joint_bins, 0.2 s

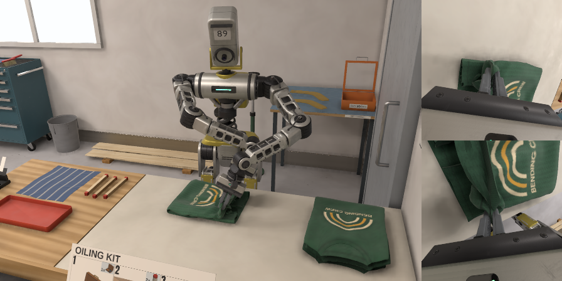R joints 77 -20 -113 68 -92 88 -80, 320 95 872, -3 -34 -94, -15 -93 34, 6. L joints 70 32 -96 84 -104 47 49, 512 69 872, 22 -37 -90, -15 -93 34, 6. Torso joints 490. Base. Camera 1761 365 1729, -88 -23 -40, -24 97 -4

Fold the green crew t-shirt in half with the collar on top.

127 128 127 127 128 127 128 10 127 127 128 127 127 127 128 12 128 128 128 128
